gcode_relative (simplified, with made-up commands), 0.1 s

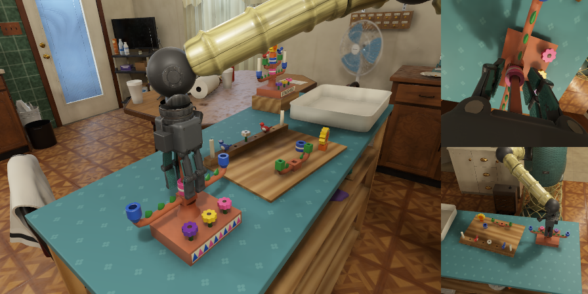R 854 15 117, 0 0 -100, -99 14 0, 48. Camera 503 370 436, 52 -73 -44, -83 -56 -5

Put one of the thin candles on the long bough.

G91 G1 X-0.3 Y0.4 Z11.4
